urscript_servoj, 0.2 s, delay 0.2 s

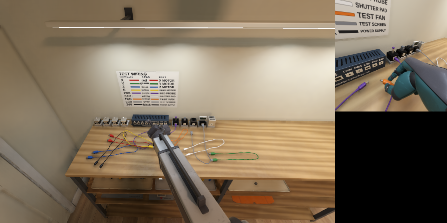R joints -4 77 92 -41 -47 107, 747 -26 914, 48 17 -86, 31 -95 -1, 0, tips 17 38 121, 17 61 122, 7 32 70, -8 29 65, -17 31 57. Torso joints 714. Base. Camera 35 146 1704, 74 -23 -64, -30 -95 0
servoj([-0.0752, 1.3367, 0.092, -0.7144, -0.8251, 1.8752])
rq_move(255)
set_thumb([0.017, 0.038, 0.121])
set_index([0.017, 0.061, 0.122])
set_middle([0.007, 0.032, 0.070])
set_ring([-0.008, 0.029, 0.065])
set_little([-0.017, 0.031, 0.057])
set_torso([0.714])
set_base([0.000, 0.000, 0.0000])

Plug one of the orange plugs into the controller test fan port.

servoj([-0.1399, 1.3678, 0.178, -0.8227, -1.2211, 2.2944])
set_thumb([0.019, 0.054, 0.114])
set_index([0.019, 0.044, 0.117])
set_ring([-0.008, 0.030, 0.063])
set_little([-0.017, 0.031, 0.058])
